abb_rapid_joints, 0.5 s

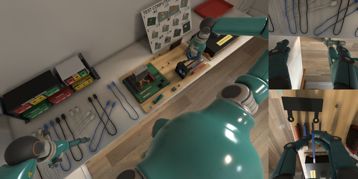R joints 65 111 -52 117 103 -75 27, 385 -437 113, 1 -1 -100, 100 1 1, 2, tips 0 -11 145, 12 8 146, -12 8 147. L joints 53 137 -31 131 -52 71 -65, 303 384 218, 0 0 -100, 0 -100 0, 126, tips 0 75 145, 12 -74 147, -12 -74 147. Torso joints 426. Base. Camera 133 149 795, 38 -21 -90, -58 -81 -5
T_ROB_R: MoveAbsJ [64.8,110.5,-52.2,117.0,102.7,-74.6,27.4], vmax, fine, tool0;
T_ROB_R: g_MoveTo 1.7;
T_ROB_R: Set_thumb [0.0,-10.5,145.0];
T_ROB_R: Set_index [11.5,8.4,146.2];
T_ROB_R: Set_middle [-11.5,8.2,146.6];
T_ROB_L: MoveAbsJ [53.3,137.0,-31.2,131.1,-52.5,71.2,-65.3], vmax, fine, tool0;
T_ROB_L: g_MoveTo 126.1;
T_ROB_L: Set_thumb [0.0,75.1,145.5];
T_ROB_L: Set_index [11.5,-74.1,146.5];
T_ROB_L: Set_middle [-11.5,-74.1,146.5];
Set_torso [426.2];
Set_base [0.0,0.0,0.0];

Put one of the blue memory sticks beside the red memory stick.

T_ROB_R: MoveAbsJ [75.2,104.6,-51.6,122.9,105.5,-78.4,5.0], vmax, fine, tool0;
T_ROB_R: g_MoveTo 0.0;
T_ROB_R: Set_thumb [0.0,1.0,140.0];
T_ROB_R: Set_index [11.5,0.0,142.5];
T_ROB_R: Set_middle [-11.5,-1.8,142.0];
T_ROB_L: MoveAbsJ [52.6,136.4,-31.1,131.1,-53.0,71.0,-65.0], vmax, fine, tool0;
Set_torso [428.4];
